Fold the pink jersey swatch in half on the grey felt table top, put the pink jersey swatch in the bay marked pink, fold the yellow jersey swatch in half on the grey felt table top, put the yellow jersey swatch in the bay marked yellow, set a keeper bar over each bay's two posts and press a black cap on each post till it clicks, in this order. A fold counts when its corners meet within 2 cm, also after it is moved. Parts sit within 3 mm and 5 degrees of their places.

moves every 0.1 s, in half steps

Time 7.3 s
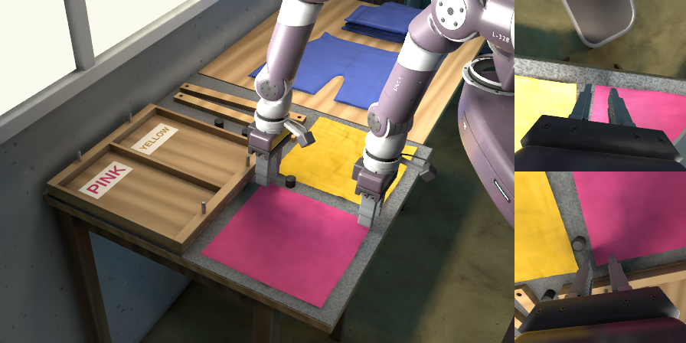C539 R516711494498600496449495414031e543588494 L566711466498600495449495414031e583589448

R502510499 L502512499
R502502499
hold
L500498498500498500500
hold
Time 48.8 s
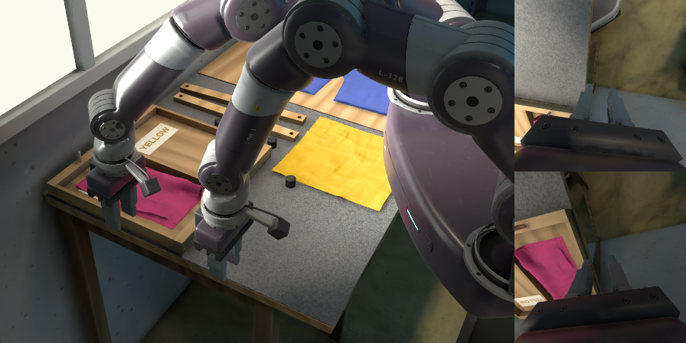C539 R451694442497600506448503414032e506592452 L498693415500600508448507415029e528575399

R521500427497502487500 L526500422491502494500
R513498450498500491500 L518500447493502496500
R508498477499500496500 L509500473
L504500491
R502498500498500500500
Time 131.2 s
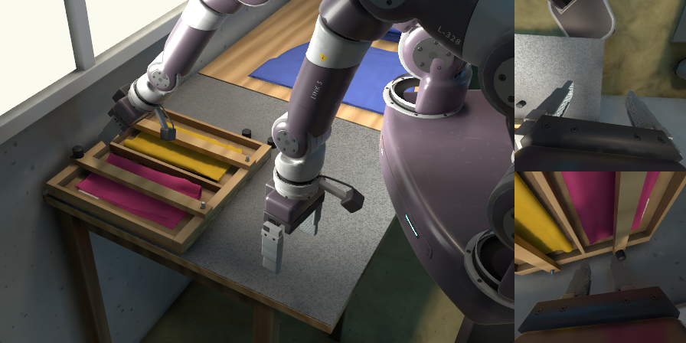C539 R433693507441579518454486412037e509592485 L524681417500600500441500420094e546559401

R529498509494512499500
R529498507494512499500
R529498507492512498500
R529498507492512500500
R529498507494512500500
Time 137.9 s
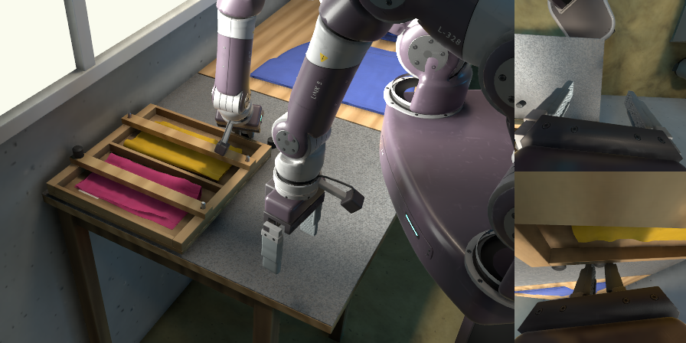C539 R504710537512579560402499521021e509595497 L524681417500600500441500420094e546559401

hold
hold
R505476497
R502452499
R494444499500492500500
R488454499500484498500
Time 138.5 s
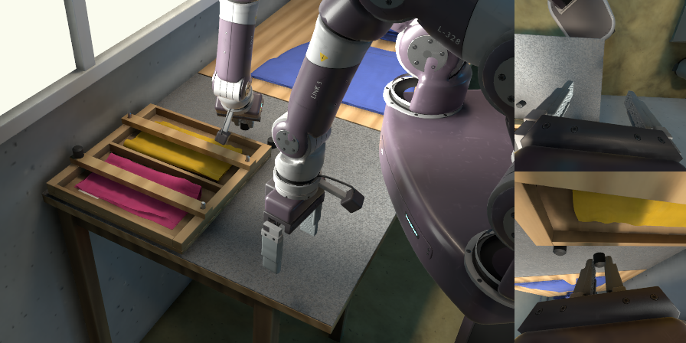C539 R503702537510580560401500517021e511588497 L524681417500600500441500420094e546559401

R482468499500476498500
R478478498500468500500
R475480500500464500500
R473480499500462500500
R472482497500464500500
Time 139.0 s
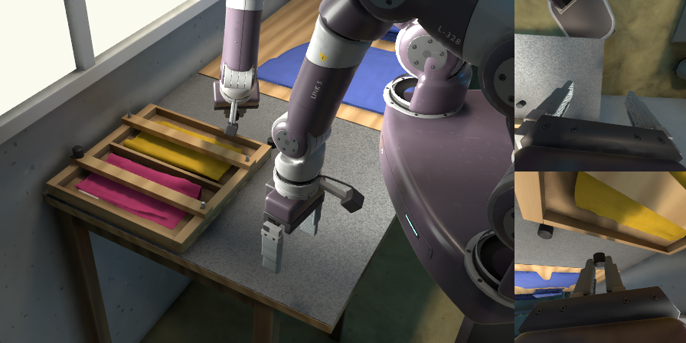C539 R496696537492580560401501486021e514582496 L524681417500600500441500420094e546559401

R472482497502464500500
R472482497502464500500
R472482497500464500500
R472480497500464500500
R474482497500462500500
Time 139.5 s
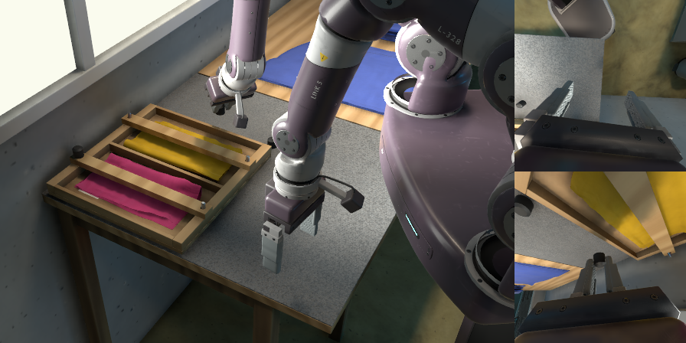C539 R488692537473579554411501454021e517578498 L524681417500600500441500420094e546559401

R474482497500462500500
R474482495500464500500
R472482495500464502500
R472484495500464502500
R472486495500464500500
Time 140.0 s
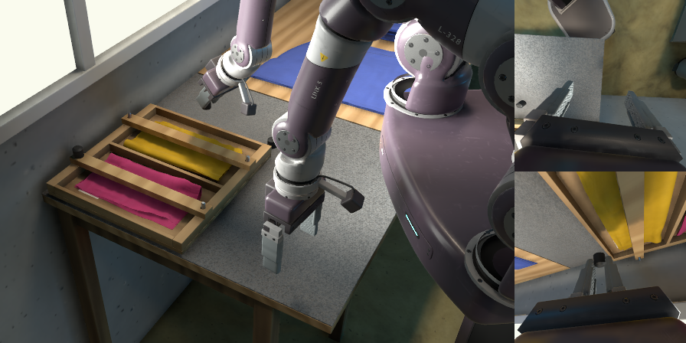C539 R480688536457580542431501427021e521575501 L524681417500600500441500420094e546559401

R470488494500464500500
R458490495500474500500
R443492498500484500500
R420496498500488500500
R400502497500488500500
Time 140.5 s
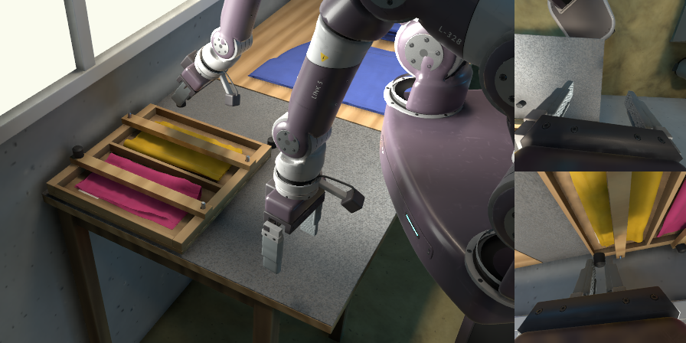C539 R464687535450580533446501416021e520576502 L524681417500600500441500420094e546559401

R393504497500488502500
R397506498500490502500
R415508503500492502500
R436512508
R456516511501498502500
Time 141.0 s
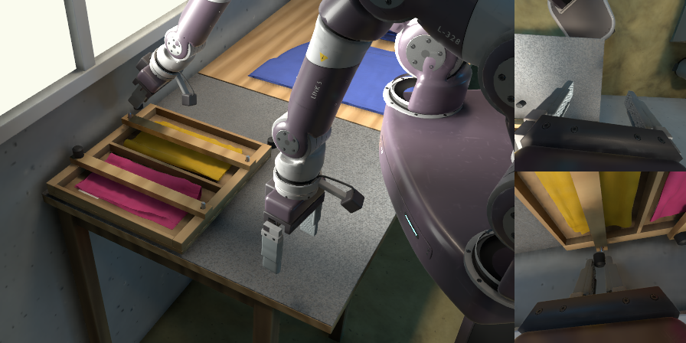C539 R441691537447580529453501412021e512589500 L524681417500600500441500420094e546559401

R470516513
R483508508
R495500503500500500500
hold
hold
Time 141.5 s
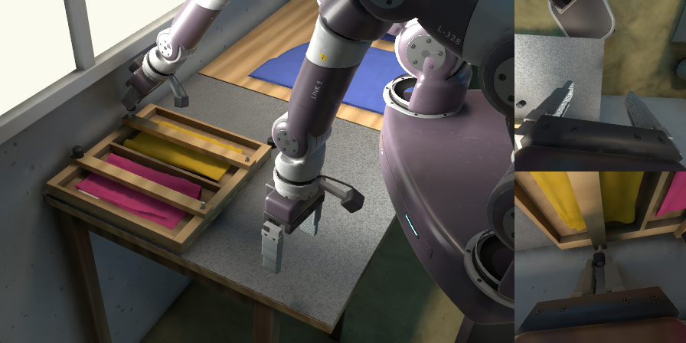C539 R438693538447580529453501412021e510594501 L524681417500600500441500420094e546559401

hold
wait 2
R501500496
R499502496
R499502496
R499500498
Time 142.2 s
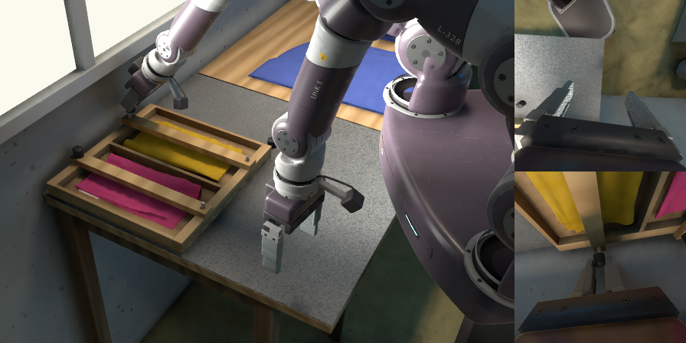C539 R437694538447580529453501412021e510595500 L524681417500600500441500420094e546559401

R500502498
R500504498
R502506499
R502504499
R502504499
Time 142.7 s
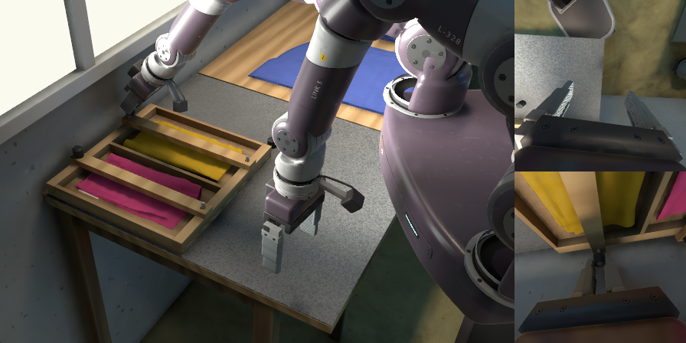C539 R437695538447580529453501412021e509596500 L524681417500600500441500420094e546559401

R502506499
hold
hold
R502500499
R502492499
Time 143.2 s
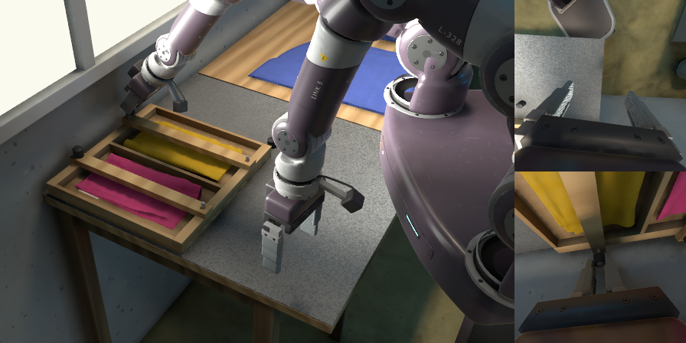C539 R437695538447580529453501412021e509597500 L524681417500600500441500420094e546559401

R502486499
R502482499
hold
R505494497
hold
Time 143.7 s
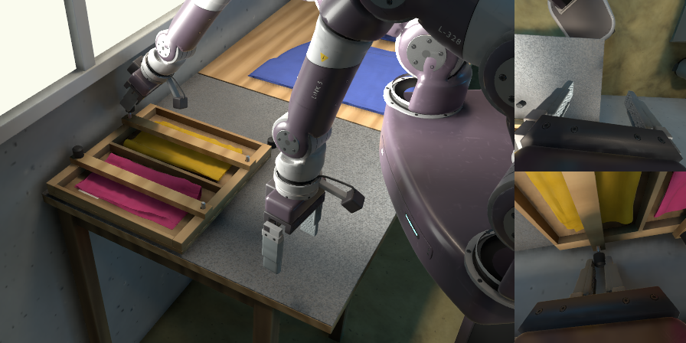C539 R437693538447580529453501412021e510594500 L524681417500600500441500420094e546559401

hold
hold
hold
R502496499
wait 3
R500500500
R498500501
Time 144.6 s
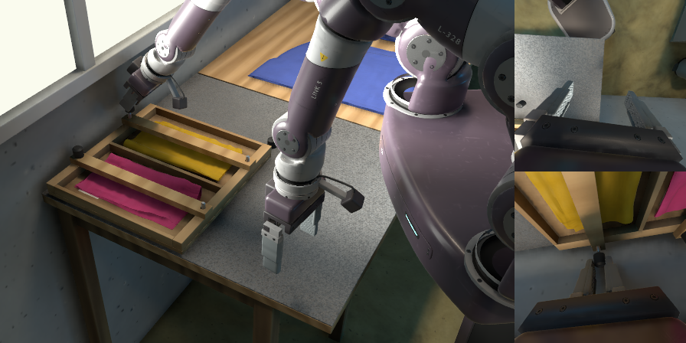C539 R437694538447580529453501412021e510595500 L524681417500600500441500420094e546559401

R498502501
R498502500
R500504498
R502502499
R502502499
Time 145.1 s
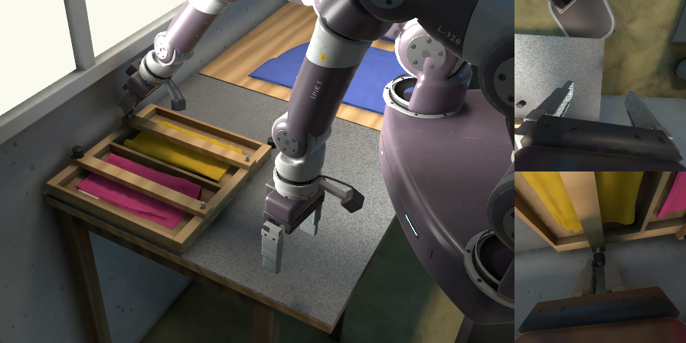C539 R436695538447580529453501412021e509596501 L524681417500600500441500420094e546559401

R502504499
R502506499
R502506499
hold
hold
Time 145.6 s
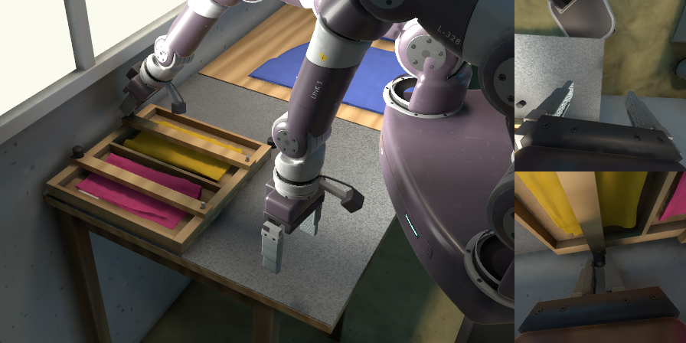C539 R436697538447580529453501412021e509598501 L524681417500600500441500420094e546559401

hold
hold
hold
R502496499
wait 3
R502500499
R502506499
R502510499
R502510499
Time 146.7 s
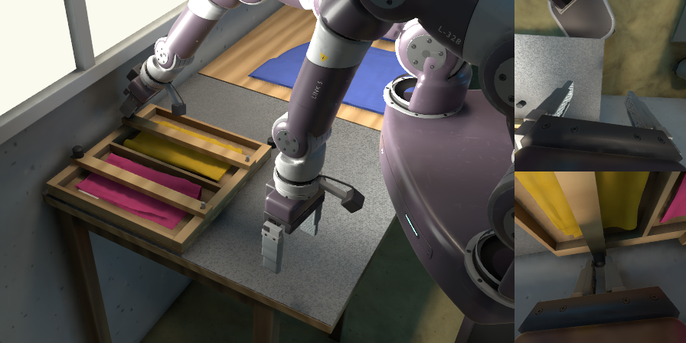C539 R436698538447580529453501412021e509599501 L524681417500600500441500420094e546559401

R502510499
R502514499
R502520499
R502524499
R502528499
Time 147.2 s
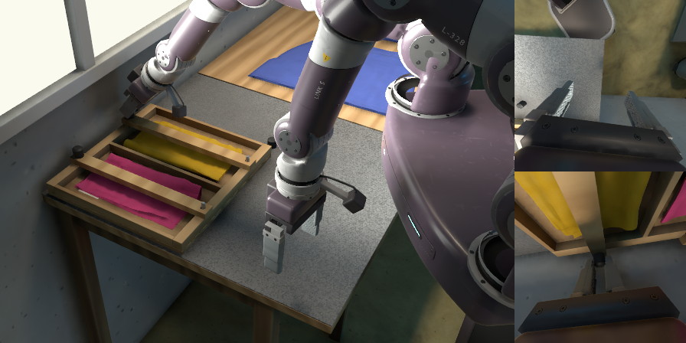C539 R436698538446579530453501412021e509601501 L524681417500600500441500420094e546559401

R502534499
R502536499
R498502501500500500500
hold
R496500501
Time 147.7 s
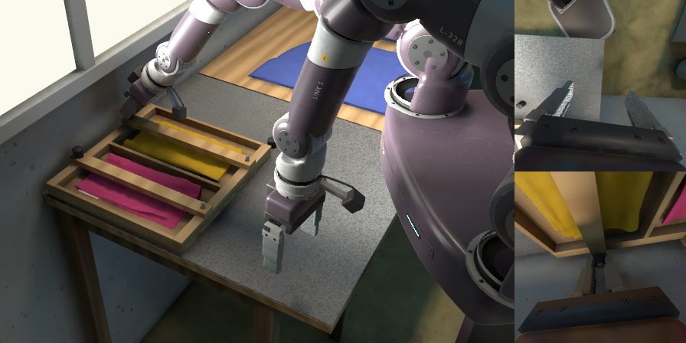C539 R435699539446578530453501412021e509601501 L524681417500600500441500420094e546560401

hold
hold
hold
R502500499500500500510
R502500499500500500508
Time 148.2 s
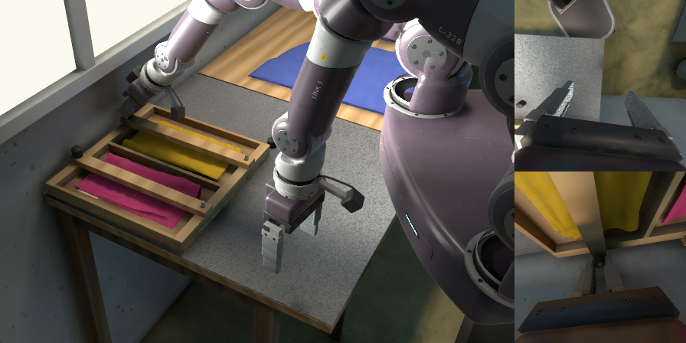C539 R435699539445578530453501412031e509601501 L524681417500600500441500420094e546559401

hold
hold
R504494499500500500509
R504484499
R507474498
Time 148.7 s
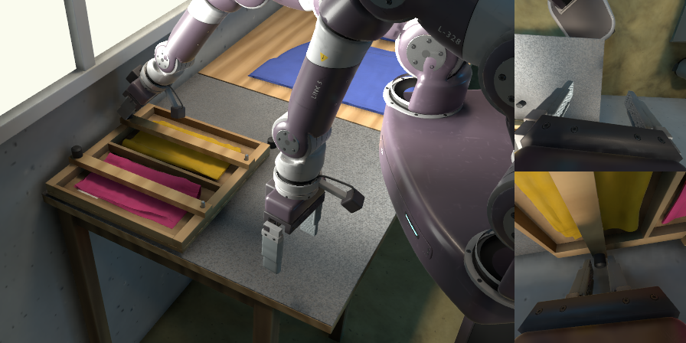C539 R435698539446579530453501412029e509600501 L524681417500600500441500420094e546559401

R532470496498500493500
R564476492493502486500
R592484486490502481500
R609494485488502476500
R617500485488502474500
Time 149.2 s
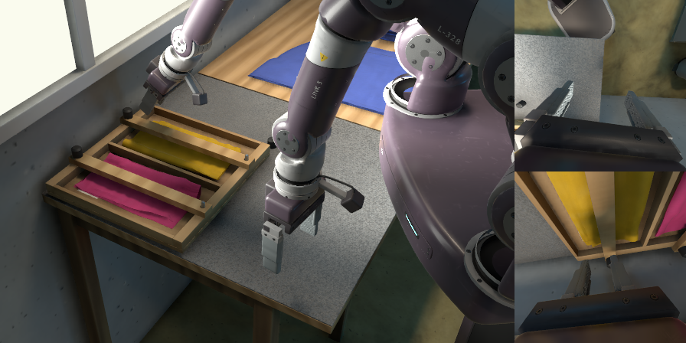C539 R452693537457586526452502412038e514586502 L524681417500600500441500420094e546559401

R619502485486502474500
R619500485486504474500
R620500483486504474500
R620500483486502474500
R619500485486502474500
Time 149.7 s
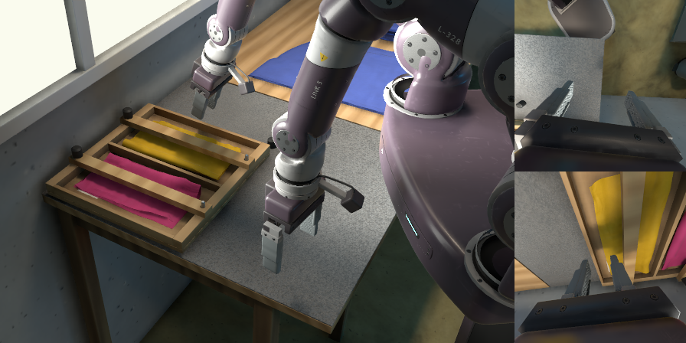C539 R482694533478596516450503413038e522575506 L524681417500600500441500420094e546559401

R618500483484502473500
R618500483484502475500
R614502482483502477500
R608508482485502480500
R588526487489500487500
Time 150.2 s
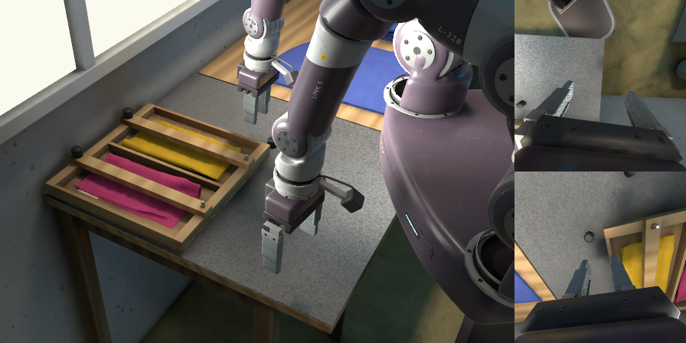C539 R512694529498600502449501414038e531571511 L524681417500600500441500420094e546559401

R562544493
R531546500
R507538506
R497522505
hold
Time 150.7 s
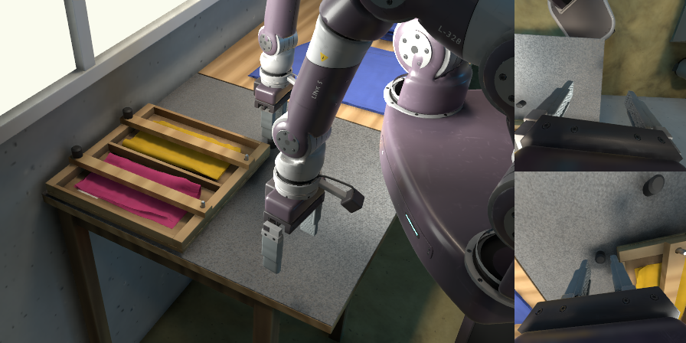C539 R519705529500600500449500414038e531579517 L524681417500600500441500420094e546559401

hold
hold
hold
hold
hold
R502514499
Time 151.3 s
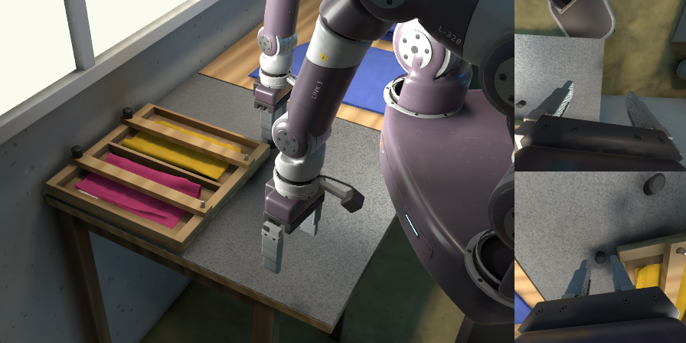C539 R519705529500600500449500414038e531579517 L524681417500600500441500420094e546559401

R502528499
R500530498
R500524498
R502512499
R502502499
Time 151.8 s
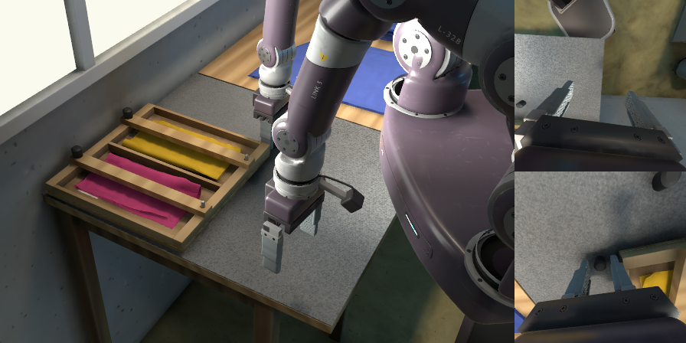C539 R519711530500600500449500414038e530585519 L524681417500600500441500420094e546559401

hold
R502498499500500500462
hold
hold
hold
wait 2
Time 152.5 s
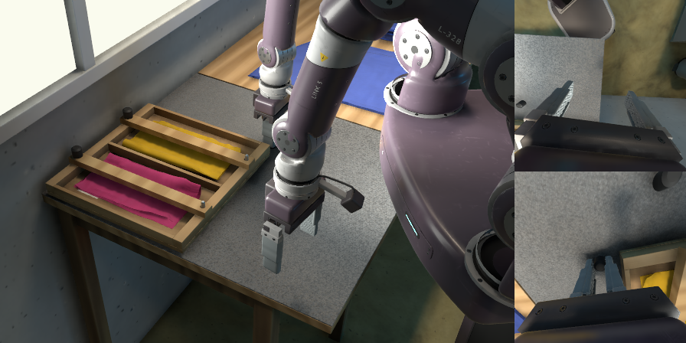C539 R519711530500600500449500414021e530585519 L524681417500600500441500420094e546559401

R500468498
R501436496
R503408497
R502394492
R490398473
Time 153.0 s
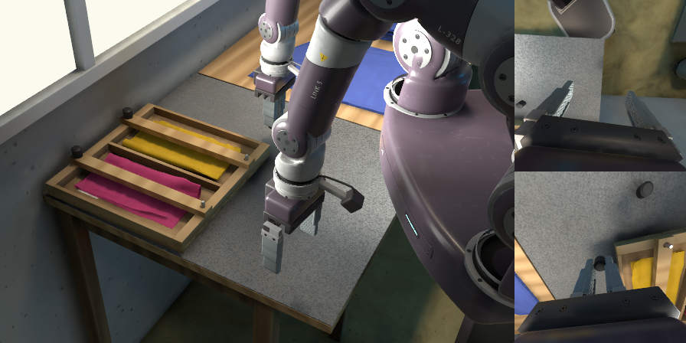C539 R519697529500600500449500414021e534570513 L524681417500600500441500420094e546559401

R475418446
R461450420
R451478401
R449494392
R447496392
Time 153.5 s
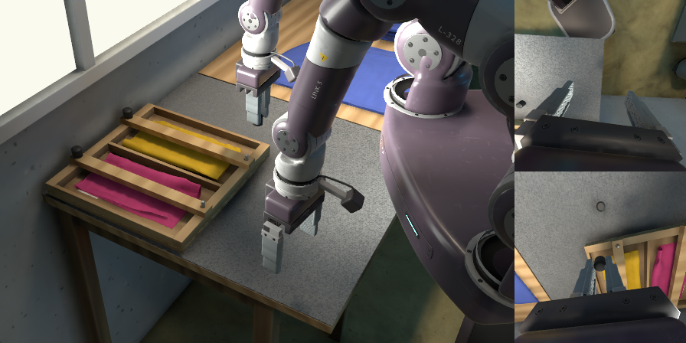C539 R509683508501600501449501414021e529559496 L524681417500600500441500420094e546559401

R447494392
R447492392498502501500
R447494392
R447494392
R449494392
